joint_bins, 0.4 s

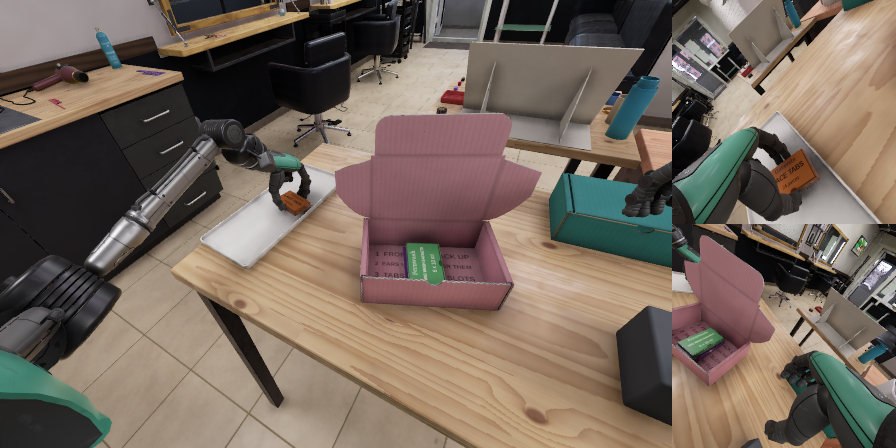R joints 54 49 -19 109 72 -89 13, 527 -217 174, -7 16 -98, 90 43 0, 62, tips 15 8 124, 21 85 125, 4 86 125, -13 86 121, -27 88 109. L joints 48 47 -22 80 63 -69 -17, 621 354 21, 0 0 -100, -91 41 0, 44, tips 15 -14 124, 24 -73 125, 7 -72 125, -10 -41 58, -21 -40 53. Torso joints 201. Base. Head 22 33. Camera 160 33 435, 67 31 -67, 37 -93 -7

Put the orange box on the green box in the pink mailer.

128 128 128 128 128 128 128 166 128 128 128 128 128 128 128 128 128 128 128 128 128 128 128 133 129 129 131 129 121 131 76 128 128 128 128 128 128 128 128 128 127 127 126 128 127 127 128 128 128 128 128 128
